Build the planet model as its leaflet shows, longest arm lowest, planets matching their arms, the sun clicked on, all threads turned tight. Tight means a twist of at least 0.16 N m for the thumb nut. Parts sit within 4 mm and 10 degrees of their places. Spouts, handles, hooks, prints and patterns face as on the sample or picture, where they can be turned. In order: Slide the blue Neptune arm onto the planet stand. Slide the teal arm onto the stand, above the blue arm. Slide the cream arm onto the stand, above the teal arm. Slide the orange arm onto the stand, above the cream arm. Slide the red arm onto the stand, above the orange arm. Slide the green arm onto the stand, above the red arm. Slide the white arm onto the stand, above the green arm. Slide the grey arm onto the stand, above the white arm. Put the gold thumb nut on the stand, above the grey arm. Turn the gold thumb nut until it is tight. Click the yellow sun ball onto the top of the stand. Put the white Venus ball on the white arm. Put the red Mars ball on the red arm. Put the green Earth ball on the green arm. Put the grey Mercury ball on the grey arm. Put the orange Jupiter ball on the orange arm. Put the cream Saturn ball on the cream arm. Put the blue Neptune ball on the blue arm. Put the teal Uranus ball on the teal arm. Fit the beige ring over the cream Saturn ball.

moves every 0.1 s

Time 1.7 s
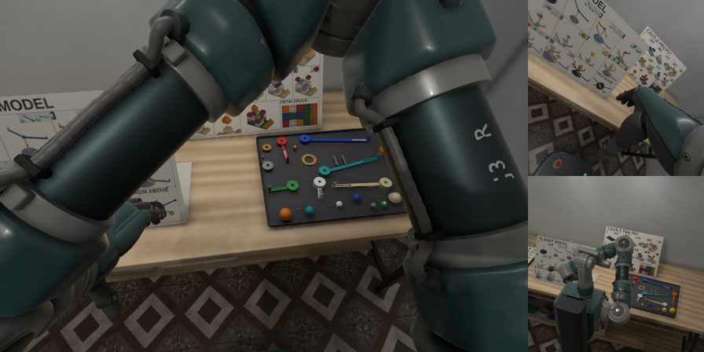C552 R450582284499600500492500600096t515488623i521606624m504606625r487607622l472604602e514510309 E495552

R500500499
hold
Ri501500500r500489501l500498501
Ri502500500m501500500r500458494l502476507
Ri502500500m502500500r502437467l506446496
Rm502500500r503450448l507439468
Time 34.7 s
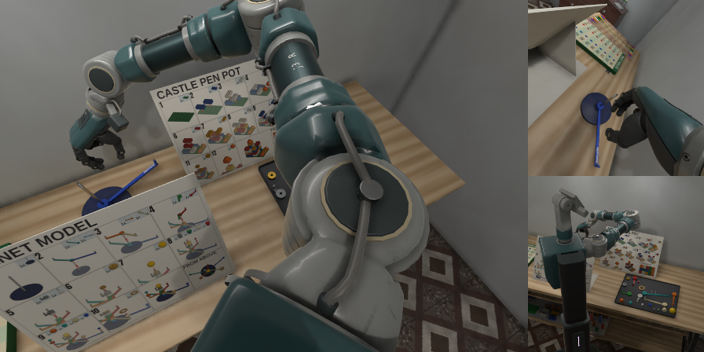C558 R404623345499600502412500452032t515523624i524570625m506570625r490540566l479539560e502551356 E438558

R545506515499479499500
R546507514499479500500e527506502
R547507512500480500500e525504501
R547507511500480500500
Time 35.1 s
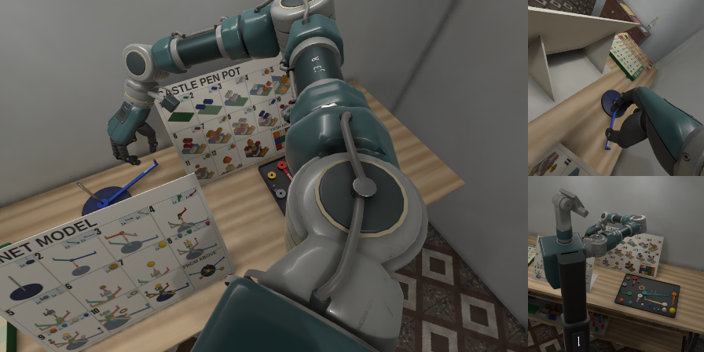C558 R423626351498600501429499430032t515523624i524570625m506570625r490540566l479539560e514554357 E438558

R548509510500480499500
R548510509500479499500
R549510508500479499500
R550510507500480500500
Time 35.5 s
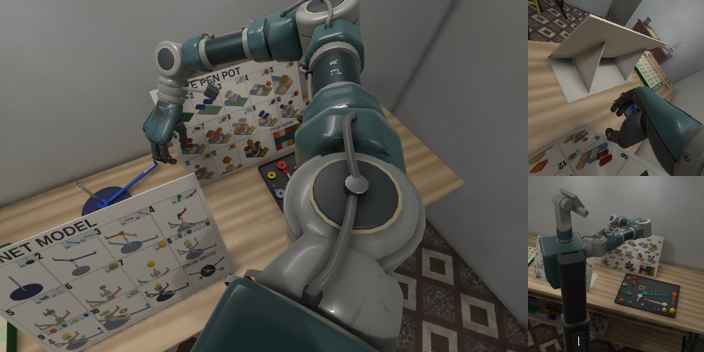C558 R442631355499600501452500412032t515523624i524570625m506570625r490540566l479539560e524556357 E438558

R551510506499480500500
R551510504499480499500
R551512502500480499500
R552512501500480499500
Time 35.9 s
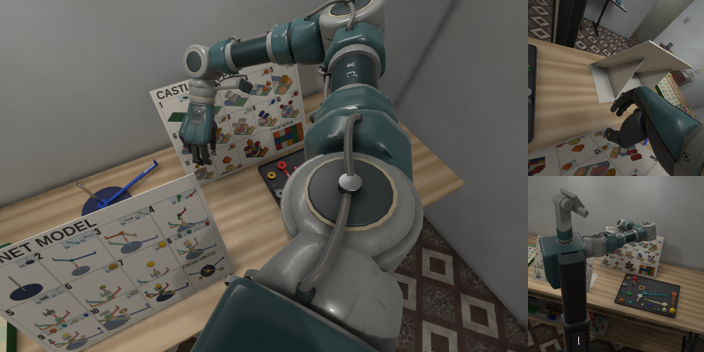C558 R462635357499600500477500403032t515523624i524570625m506570625r490540566l479539560e534556355 E438558

R553513500500480499500
R553513499500480499500
R554514498500480499500
R551514496500481499500
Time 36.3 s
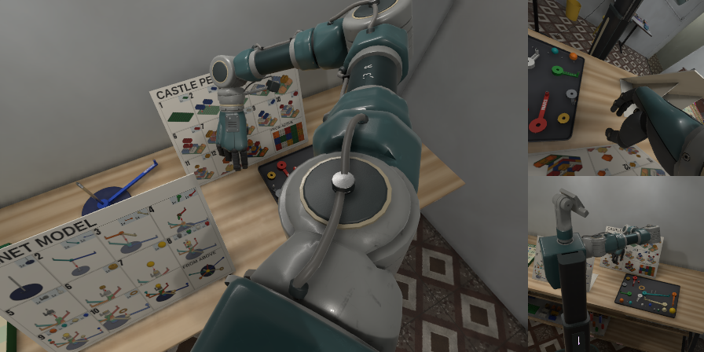C558 R483641357500600500505500400032t515523624i524570625m506570625r490540566l479539560e543556352 E438558

R546514496500483499500
R535514496500487500500
R523512497500492500500
R512509498500496500500
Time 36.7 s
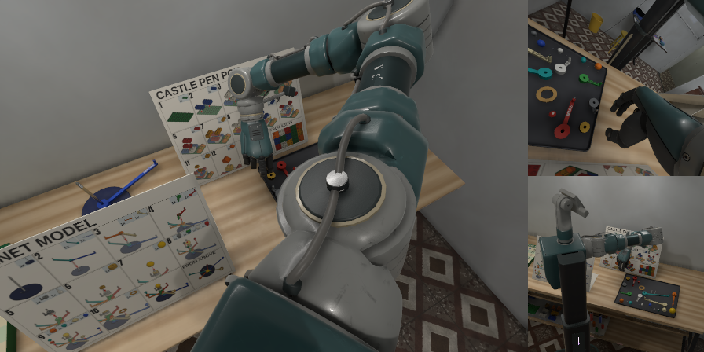C558 R496647356499600500521500402032t515523624i524570625m506570625r490540566l479539560e548555350 E438558

hold
hold
hold
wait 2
B495497504
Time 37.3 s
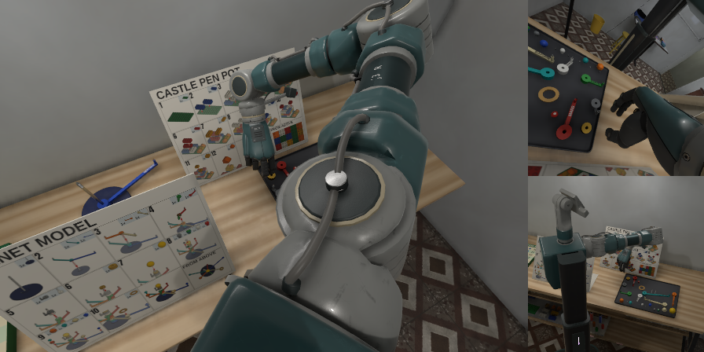C558 R496647356500600500521500402032t515523624i524570625m506570625r490540566l479539560e548555350 E438558

B486493511
B474487521
R503500498500500500500 B464482529
B455477536
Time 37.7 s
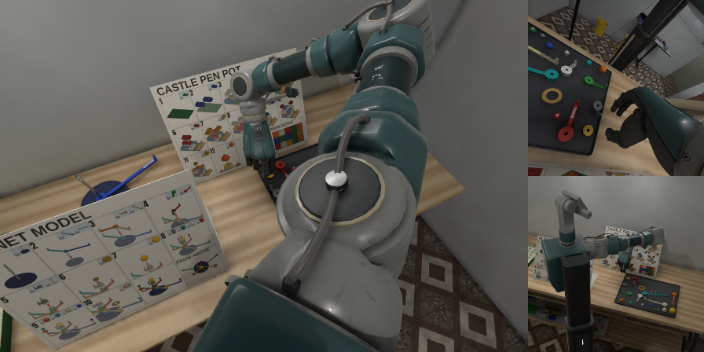C558 R497647356500600500521500402032t515523624i524570625m506570625r490540566l479539560e550555350 E438558

B448473542
B442470548
B439468551
B437466553
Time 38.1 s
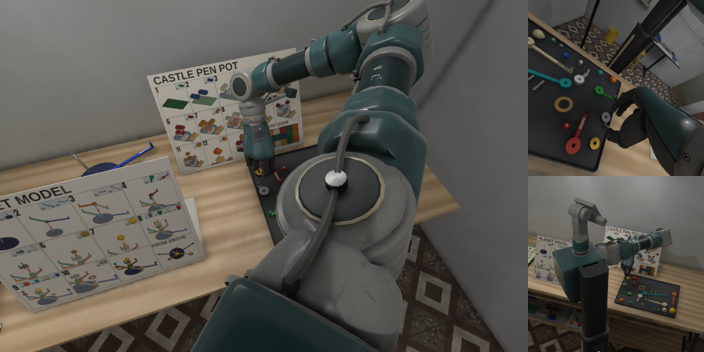C558 R497648356500600500521500402032t515523624i524570625m506570625r490540566l479539560e548555350 E438558

B437466553
B438467552
R500499499 B441469549
B446472545
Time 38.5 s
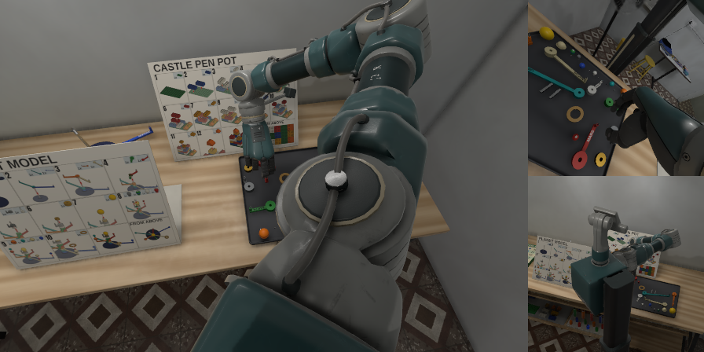C558 R496648356500600500521500402032t515523624i524570625m506570625r490540566l479539560e547555350 E438558

B453475540
B461480533
B470485525
B480491516
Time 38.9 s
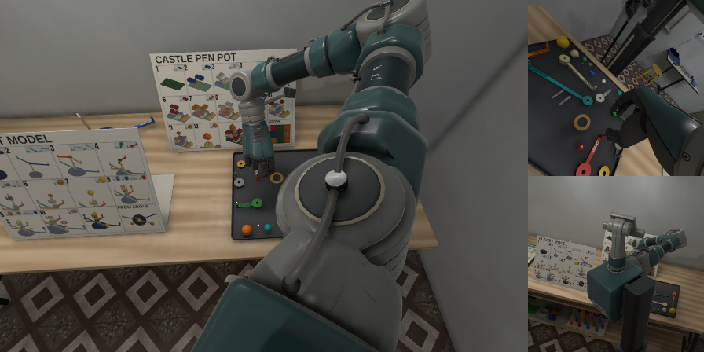C558 R496648356500600500521500402032t515523624i524570625m506570625r490540566l479539560e547555350 E438558

B491496507
hold
hold
hold
